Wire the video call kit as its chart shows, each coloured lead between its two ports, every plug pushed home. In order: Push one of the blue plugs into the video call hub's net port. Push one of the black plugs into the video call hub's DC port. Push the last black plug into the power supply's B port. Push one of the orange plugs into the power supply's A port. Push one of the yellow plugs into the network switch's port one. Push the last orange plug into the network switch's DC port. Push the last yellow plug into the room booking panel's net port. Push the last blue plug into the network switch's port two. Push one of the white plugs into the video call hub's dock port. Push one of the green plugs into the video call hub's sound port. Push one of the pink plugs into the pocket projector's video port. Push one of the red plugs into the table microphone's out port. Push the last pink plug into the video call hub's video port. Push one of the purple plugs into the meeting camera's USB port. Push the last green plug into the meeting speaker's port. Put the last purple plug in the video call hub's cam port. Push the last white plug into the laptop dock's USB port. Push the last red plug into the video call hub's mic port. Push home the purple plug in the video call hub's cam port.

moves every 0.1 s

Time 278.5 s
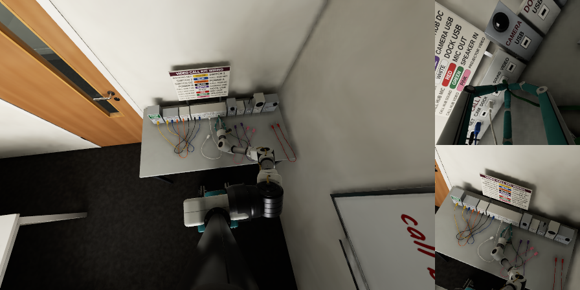C570 R495793419489524596503597476003t500491698i507504699m494504697e565723311

Rt500506498i492495497m506496498
Rt500507498i492495497m506497498
Rt500508497i490494496m508495497
Rt500510497i488493495m509495497
Rt500509497i489493495
Rm508495497
Rt500508498i490494496m507495497
R499497501t500507498m506496497
R499496503
R499495505i491495497m506496498
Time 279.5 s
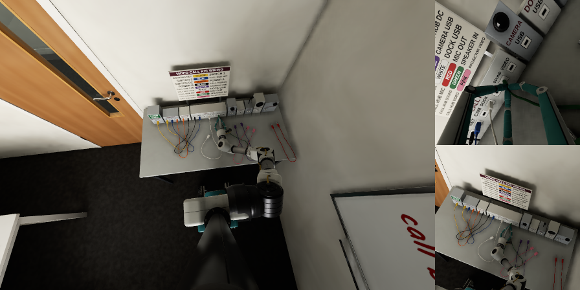C570 R495793419489524596503597476002t500492699i507505699m495504698e565723311

R499495507t500506498
R499496508t500507498i490493496
R499496510i489492496m508494497
R499496511t500507498
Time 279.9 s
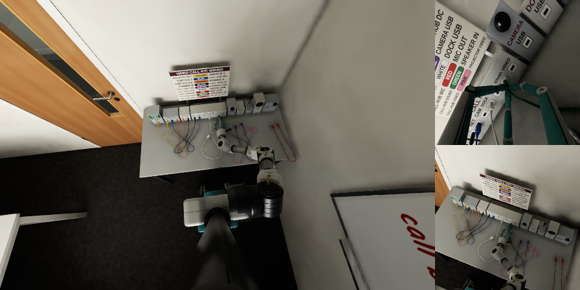C570 R495792421489524596503597476002t500493698i507506699m495505698e564723312

R499496511
R500496511i490492496
hold
Rt500506498m507494498
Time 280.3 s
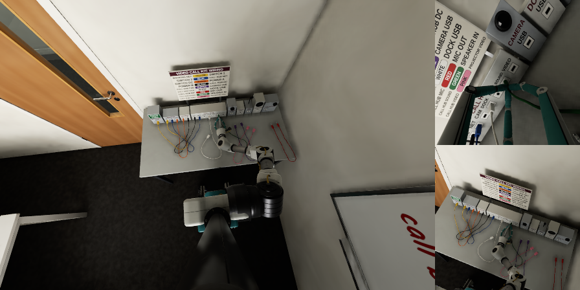C569 R494792422489524596503597476002t500494698i507506699m495505698e564722312

hold
hold
R500497503t500504499i493494497m505496498
R501497500t500495500i501498499m497500500
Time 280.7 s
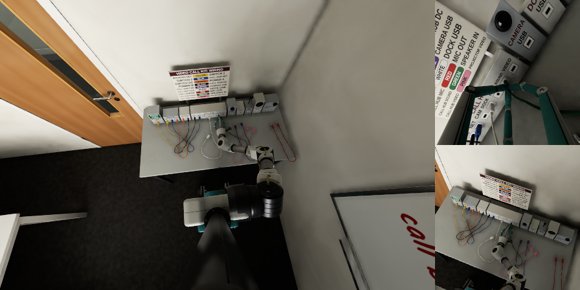C569 R494792422489524596503597476002t500494698i507506699m495505698e564722312

R501497499t500486501i510503500m489505501
R501497497t500484502i513505501m486507502
R500496494t500488501i512506501m488506501
R500494490
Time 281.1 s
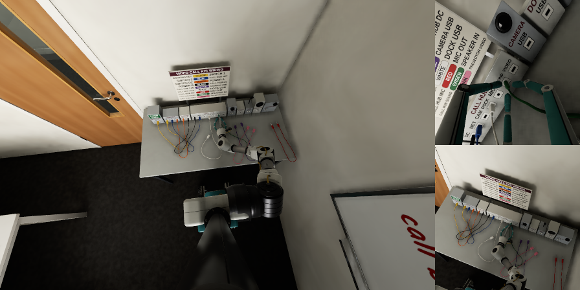C570 R495791421489524596503597476030t500478700i518510699m482511700e565722311

R501488487t500499500i502501500m498501500
R504483484
R516485481
R530490478e536490491
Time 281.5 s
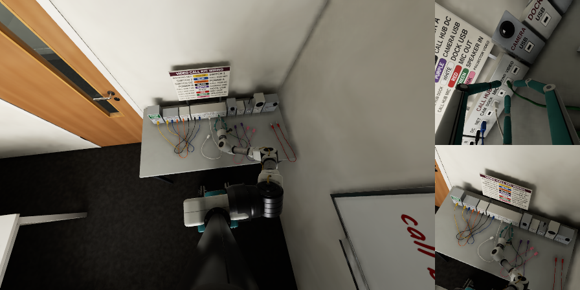C570 R497787416489524596503597476034t500477700i520512699m480512699e571721309

R544495474499502500500e542488487
R551496472497505501500e544488484
R553496470494509501500e541489481
R552495470492513501500e537490480
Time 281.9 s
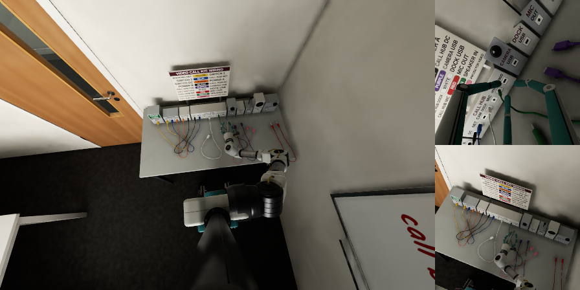C570 R510786409492527596501596473034t500477700i520512699m480512699e585717304

R550495471490516501500e531491482
R548495473489518501500e526491484
R547496473489519501500e523491486
R548495474489519501500
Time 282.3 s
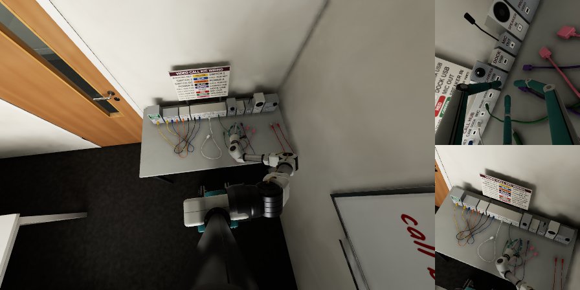C570 R530786398510539591493592462034t500477700i520512699m480512699e594714299

R549496473489518501500
R551496473489517501500
R552499472491514501500
R551502472494510500500
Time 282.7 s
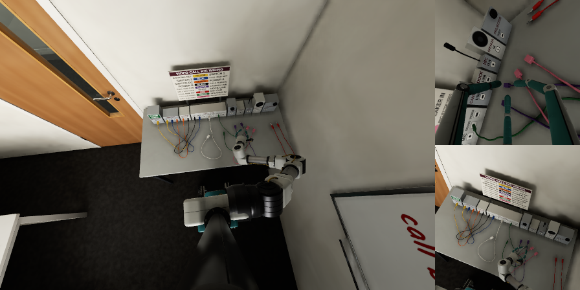C570 R549786389526550582483586453034t500477700i520512699m480512699e602710294

R545506475497506500500
R537508480
R526509485
R518509489
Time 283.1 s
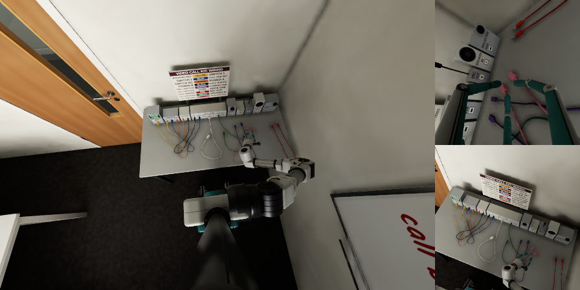C570 R561788382530553579480585451034t500477700i520512699m480512699e609706288

R510506493
hold
hold
hold
hold
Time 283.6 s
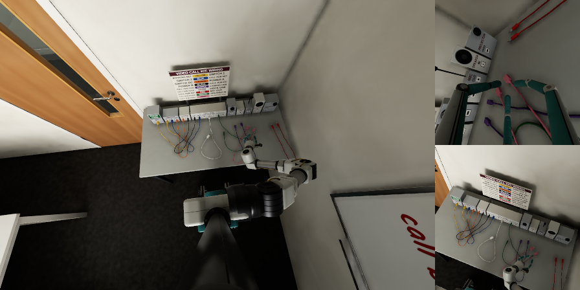C570 R565791380531553579480585451034t500477700i520512699m480512699e610705287

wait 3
R502500509499501499500
R506501520499502499500
R510504530499503499500
R512507533e492500514
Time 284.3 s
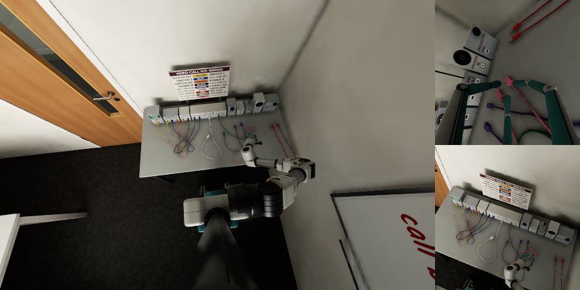C570 R567791385532553578480585451034t500477700i520512699m480512699e609706289

R511510528500502500500
R508513521
R505513513
R503511507
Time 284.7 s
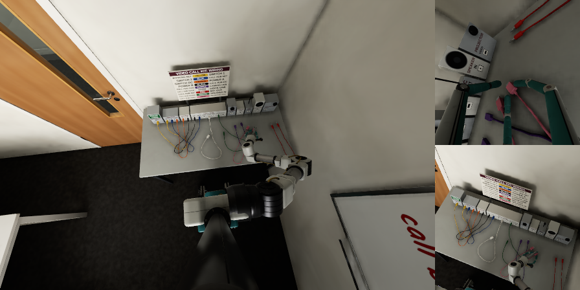C570 R571796393534553578479585451034t500477700i520512699m480512699e606707292

R500506503
R500503500
hold
Ri499501500
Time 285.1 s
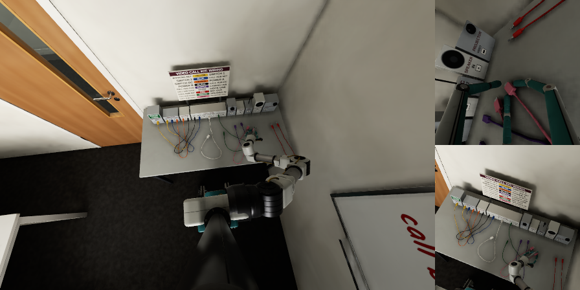C570 R571798394534553578479585451033t500477700i520510699m480510699e605708293

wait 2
R499501500t500506500i495499501m505499501
R499502500t500511500i490496500m510496500
Rt500504499i495499499m505499499
Rt500509497i488494496m512494496
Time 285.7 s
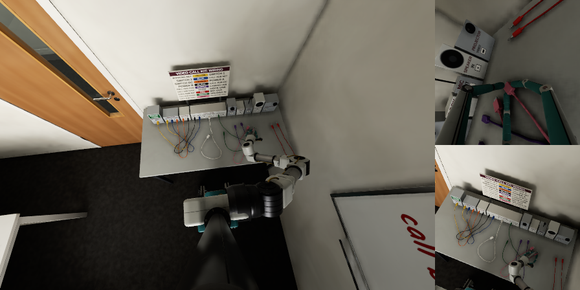C570 R571798395534553578479585451020t500485699i516507699m485506699e604708293

Rt500513495i480491492m520491492
Rt500517494i476489490m524489490
hold
Rt500507497i476491490m524491490
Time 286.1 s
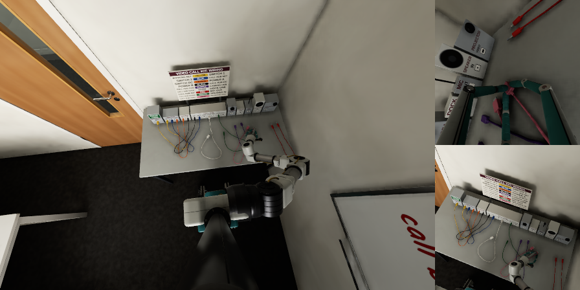C570 R571799394534553578479585451010t500495695i514503698m486503698e604708292

hold
Rt500506498
Ri476492491m524492491
hold
R500495499t500509496i473490488m527491488
R500489499i472490488m528491488
R500483499
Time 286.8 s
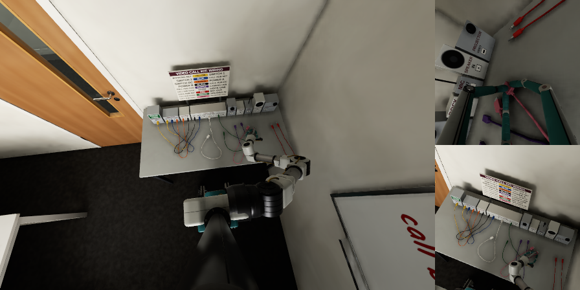C570 R571798394534553578479585451009t500495695i514503698m486503698e605708292

R499479499i471490487m529490487
R502474502t500509496i470489487m530490487
R508469507500499500500
R520468515500494500500t500510496i469489486m531490486
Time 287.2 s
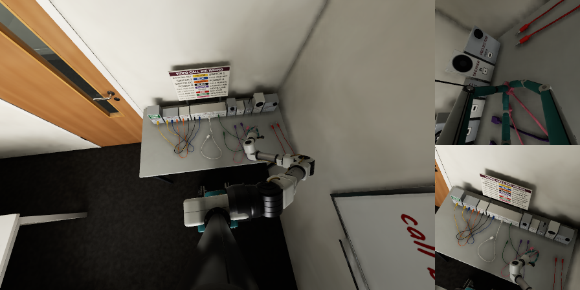C570 R572789396533553578480585451009t500496695i514503698m486503698e608704292

R532472524500488500500
R542480531500482500500i468489486m532489486
R544488534501479500500
R543494533501476500500m532490485
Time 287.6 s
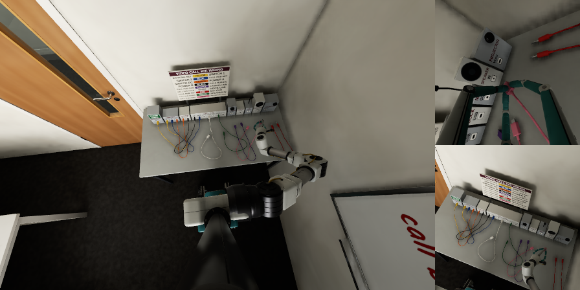C570 R584783407518553583490585448009t500496695i514503698m486503698e616693289

R541497533501475500500
R536500527499479500500i468490486m532490486
R527503518498486500500
R516504511498492500500i467490485e497511494
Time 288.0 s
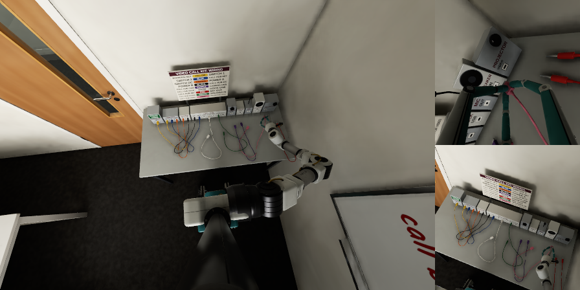C570 R594783416499553585501585447009t500496695i514503698m486503698e618690286

R507501509500494500500m533491485
R505499509500495500500
R504499510500496500500e490526493
R500499513499496500500e482537488
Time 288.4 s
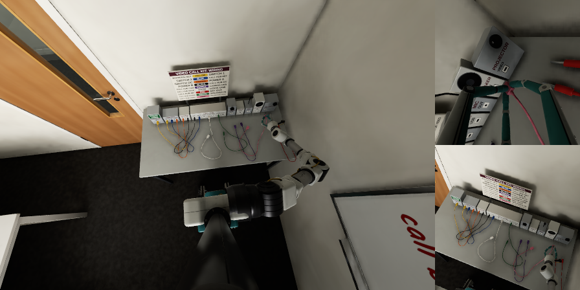C570 R596784420494553585504585448009t500496695i514504698m487503698e616696284

R504500509e477551480
R509500505499498499500t500509497
R514500503500498499500m534491485
R512500506501498499500i466490485
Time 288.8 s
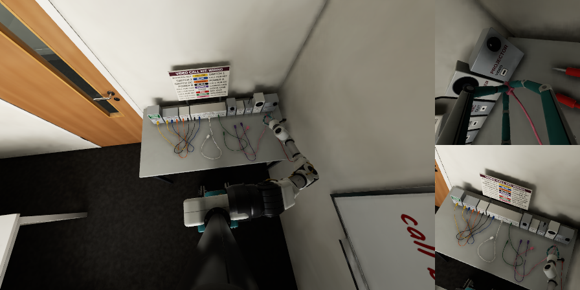C570 R600785423492554584506584446009t500496695i514504698m487503698e610709280

R508505516m533492485
R506509525501499500500t500508497i468491486m532493486
R502511526
R498511521i469492487m532493487
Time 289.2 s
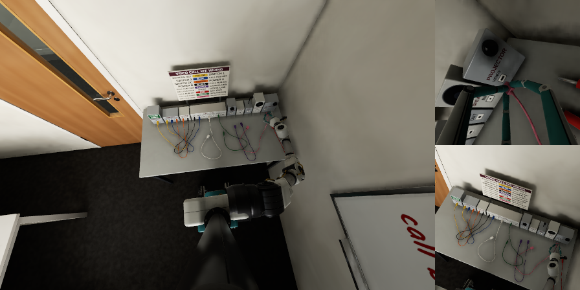C570 R602789430490553584507585447009t500496695i514504698m487503698e599719284

R498505512t500507498
R498500505
Rm531493487
Rt500506497
Rt500506498i470493488m530494488
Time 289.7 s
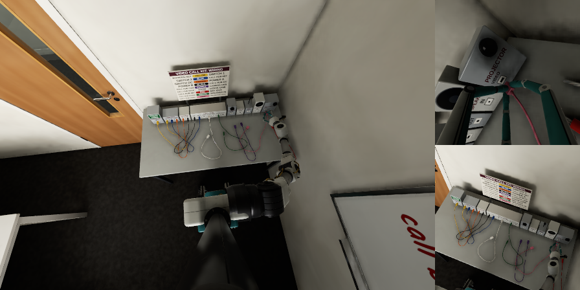C570 R602790433490553584507585447009t500496695i514504698m487504698e594721287

Rt500505498
Ri469493487m531494487
hold
R499496498
hold
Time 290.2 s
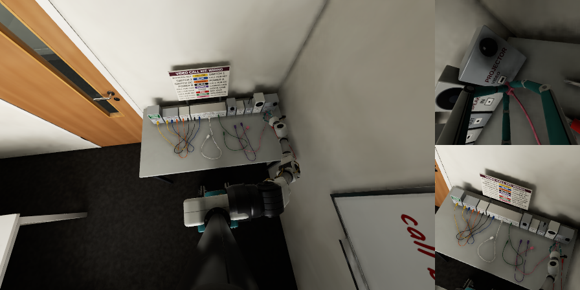C570 R602790433490553584507585447009t500496695i514504698m487504698e595721287

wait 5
Rt500505498
hold
hold
R499497502499499500500
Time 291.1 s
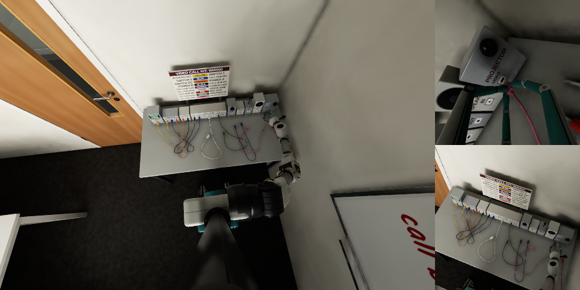C570 R602790432490553584507585447009t500496695i514504698m487504698e595721287

R499497505498498501500i468493487m532494487
R498497508
R497498507
R497498507t500504499
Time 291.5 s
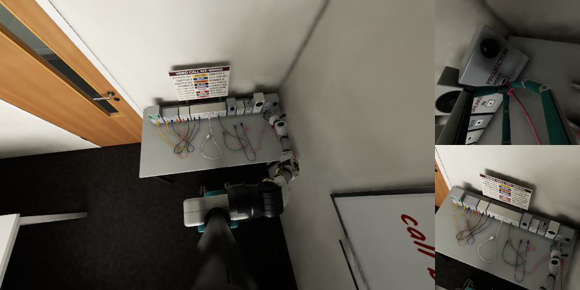C570 R601790435488555583507584446009t500496695i514504698m487504698e593720291

R498497506
R498497507
R498497506
R498497504t500503499i469494487m531495487
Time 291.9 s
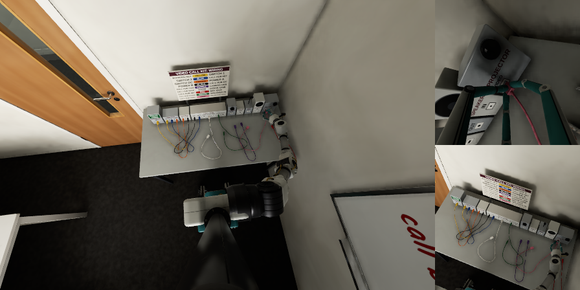C570 R601790437488555583507584446009t500496695i514504698m486504698e591720294

hold
Ri470494488m531495488
hold
Ri469493487m531493487
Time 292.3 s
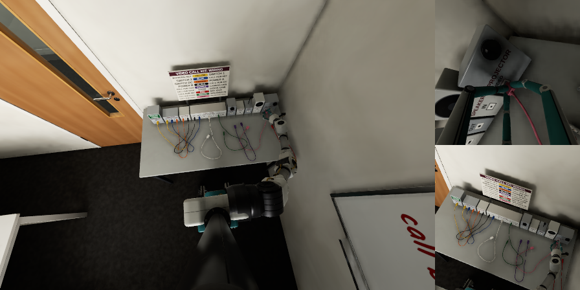C570 R601790438488555583507584446009t500496695i514505698m487505698e591720295

hold
R497498502
R497498503m532493487
R497498504
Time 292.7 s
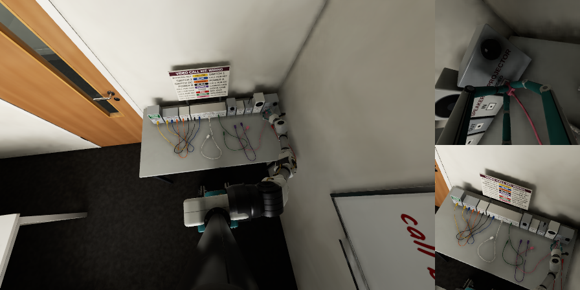C570 R601790438488555583507584446009t500497695i514506698m487505698e591720295

Ri468492487
hold
Ri468491486m533493486
hold
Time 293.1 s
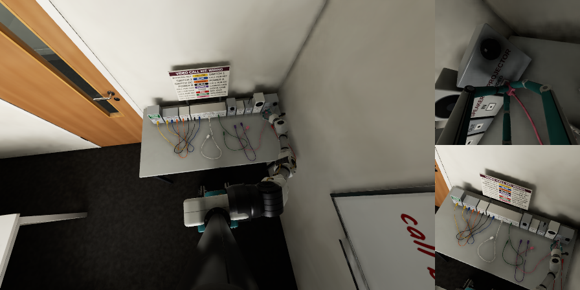C570 R601791438488555583507584445009t500497695i514506698m487506698e590720296

hold
R498496504i467492486
R498495504m533492486
Ri466491486
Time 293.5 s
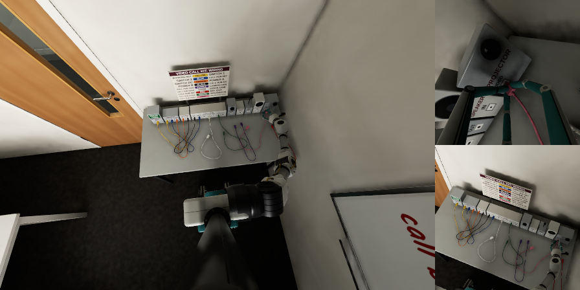C569 R601790439488555583507583445009t500497695i514506698m487506698e590720296

R497495504
hold
hold
R498496502t500501500i482495494m518496494
R498496500t500499500i500500501m500500501
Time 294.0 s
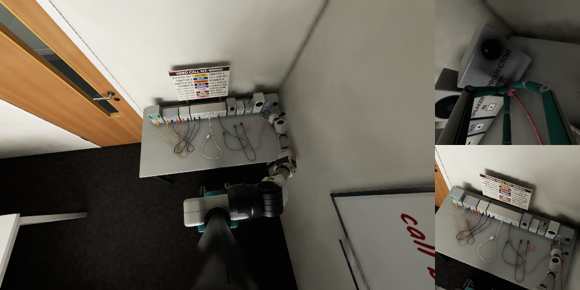C569 R601790439488555583507583445010t500497695i514506698m486506698e590720296

Ri501500500m499500500
Rt500498500i501500500m499501500
R498497499t500497500i501501499m499501499
R498497498501500500500t500497500i501501499m499501499
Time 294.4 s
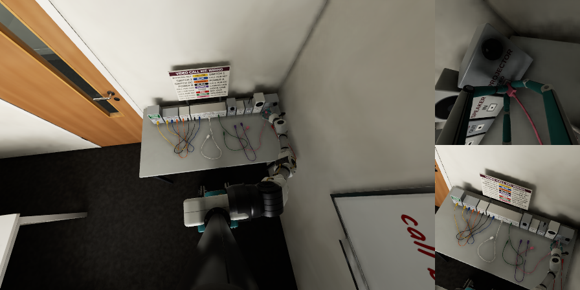C570 R601790438488555583507584446015t500494695i517507698m484507698e590720295

R499499494505500500500t500490502i504504500m496503500
R499501492509500501500t500488503i504504501m497503501
R500504488512501501500t500488503i502503501m498503501
R501504488514501501500t500493502i499500501m500501501
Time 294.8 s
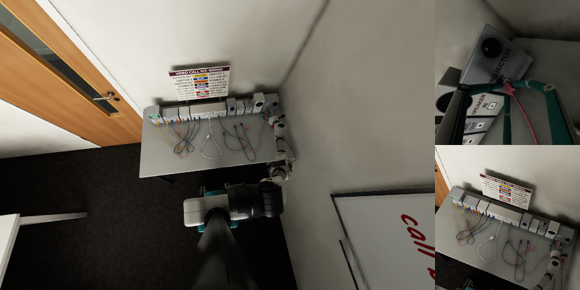C570 R601790437487546588506589454030t500481698i520511699m481511699e586725292

R502505487515502501500t500496502i499500501
R501505488515502501500
R501505488515502501500
R500505489514501501500
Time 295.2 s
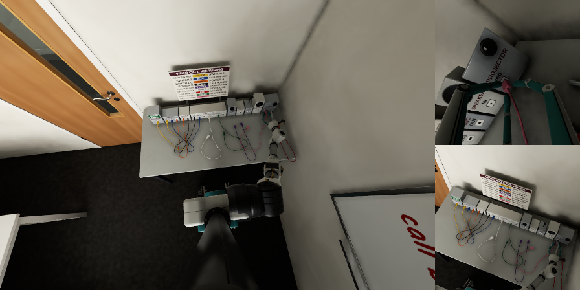C570 R602792434488531594504595469031t500478700i519511700m481510699e574733291

R500503492510501501500
R499500495
hold
hold
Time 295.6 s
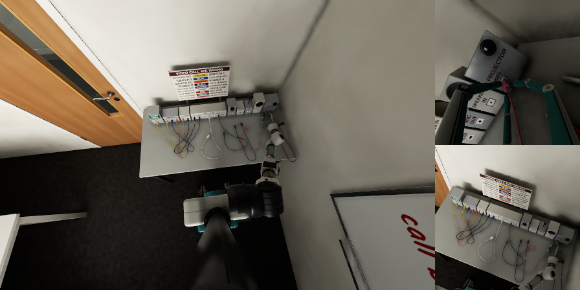C570 R602792433488524596503597476031t500478700i519511700m481510699e570734293

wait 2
Rt500506500i495497500m505498500
Rt500511500i490494500m510495500
Rt500512500i489494500m510494500
Rt500505498i494496498m506497498
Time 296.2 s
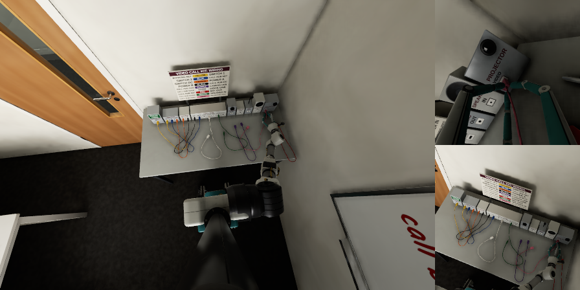C570 R602792433488524596503597476012t500489700i511506700m489506700e570734292

Rt500513495i483490493m517490493
Rt500515494i482490492m518489492
Rt500509498i490494497m511493497
Rt500511496i486492494m515491494
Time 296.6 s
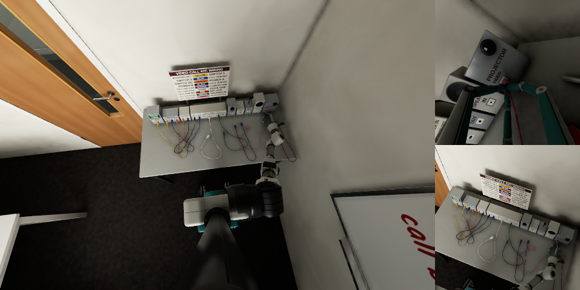C570 R602792433488524596503597476002t500493698i506503698m493504698e570734293

Rt500512496
Rt500510496i487493494m514492494
Rt500509497i488494495m513493495
Ri490494496m511493496
Rt500508498i490495496m511494496
Rt500507498i491495496m510494496
Rm509494496
Rt500506498i492496497
Rt500505498i493496497m508495497
Rm507495497
R499496500t500505499i494496498
R499495502
R498494503i493496497
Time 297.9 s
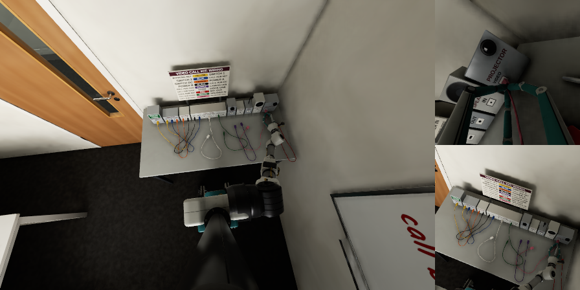C570 R602792433488525596503597476002t500493698i506504699m493505699e570734293

R498494505t500506498m508494497
R497494506
R497495508
R497495509
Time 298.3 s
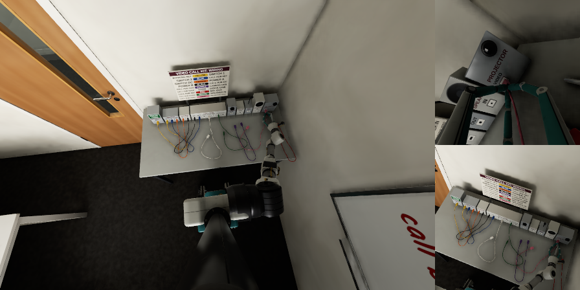C569 R602792434488525596503597475002t500494698i506505698m493506699e570733294

R496495510
R496494509t500505499i491493497m510492496
Rt500506498i490493496m511492495
Rt500507498i489492496m512491495
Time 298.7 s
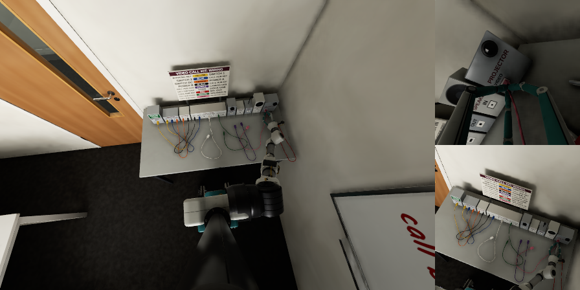C569 R602791436488525596503597475002t500495698i506505698m493506699e570732296

R497496505
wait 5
R497496503t500504499i492494497m509493497
R497496500t500495500i500499499m500498499
R498496498t500486502i510505501m491503501
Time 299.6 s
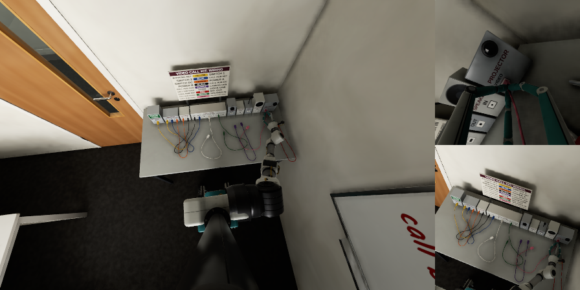C569 R602791435488525596503597475002t500495698i506505698m493506699e570732295

R498496497t500483502i513507501m487505501
R499495494t500487502i514507502m486506502
R500493490t500494500i508504501m493504500
R501487486i502501500m498501500
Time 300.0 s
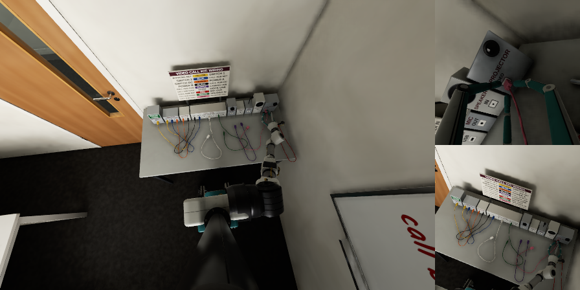C570 R602790433488525596503597476034t500477700i521512700m479512700e570734292

R502482482
R506483472
R510488462499500500500
R515492453495499499500
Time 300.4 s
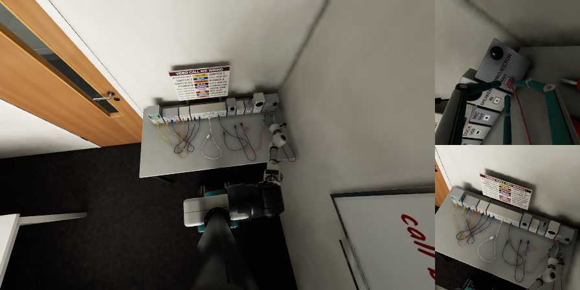C570 R604786426489525596503597475034t500477699i520512699m480511699e575738279

R518492448490498498500
R518492446485498498500
R517494446482498498500
R515497447483497498500
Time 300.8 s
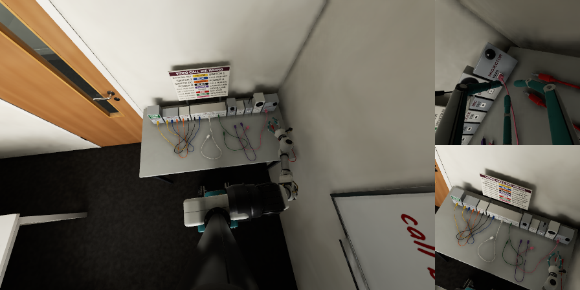C570 R610785408488540591505592461034t500477699i520512699m480511699e595731259

R515501449485497498500
R512505455489498499500
R510507464
R507508474497499500500
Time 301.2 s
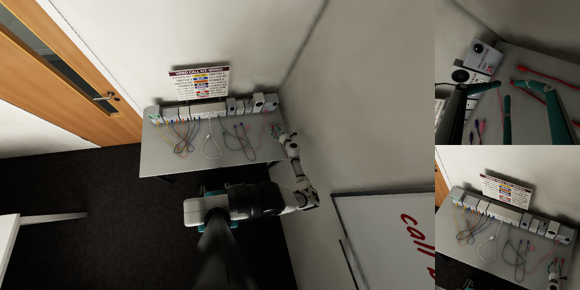C569 R614788393487552584508585448034t500477699i520512699m480511699e610717249

R505508481
R502505489
hold
hold
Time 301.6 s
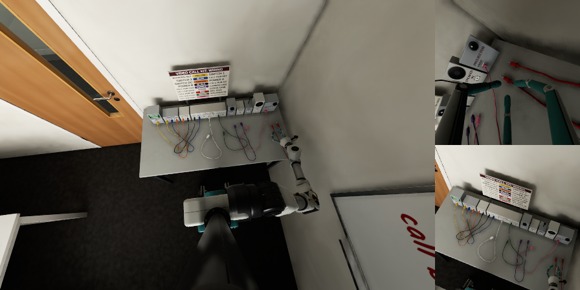C569 R616790388487553584508585448034t500477699i520512699m480511699e609718245

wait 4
R499499500
hold
hold
hold
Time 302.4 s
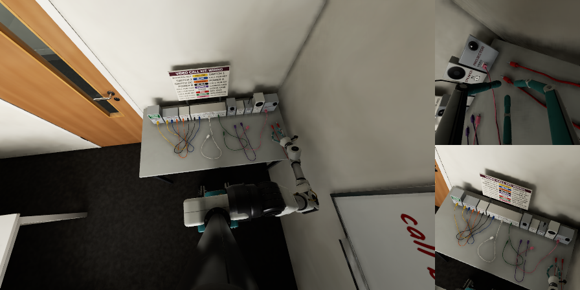C570 R616791388487553584508585447034t500477699i520512699m480511699e609719245

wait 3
R497501514t500504500i496498500m504498500
R495504527t500507498i492495497m509495497
R494509536t500501500i499499500m501499500
R494512535500500499500t500503499i496497499m505497499
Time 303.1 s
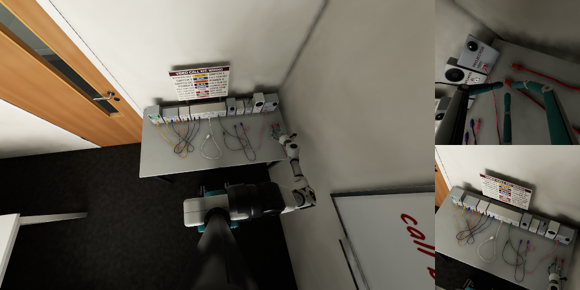C569 R615792394487553584508585448022t500482698i515509698m485508698e607721253

R495514525t500510497i487493496m513493496
R496513515t500501500i499499500m502499500
R497509506t500496502i505503502m495503502
Rt500493503m489507504
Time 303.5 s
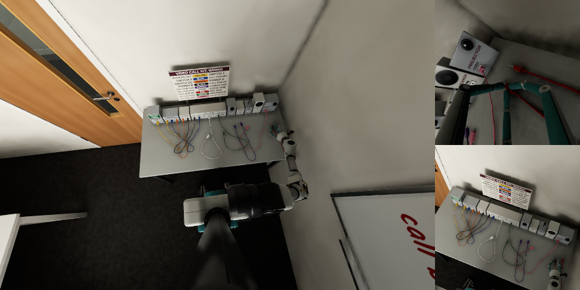C570 R614797402487553584509585448017t500483698i513506698m488505698e602725260

R499501500i505504502m493505502
Rm498502500
Ri500501500
Rm500501500
Rt500505500i496498500m504499500
